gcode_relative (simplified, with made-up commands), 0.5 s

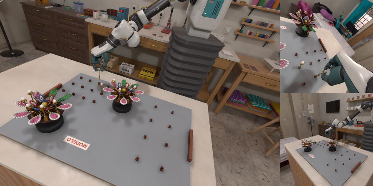R 386 -552 107, 3 -3 -100, 39 -92 4, 4, tips 16 33 125, 16 60 126, 7 44 70, -10 41 63, -22 40 57. Base. Camera 1015 -361 475, -80 5 -60, -7 98 16

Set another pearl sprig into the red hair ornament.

G91 G1 X45.7 Y30.4 Z52.7 A0.0 B-0.1 C8.0 S0.0
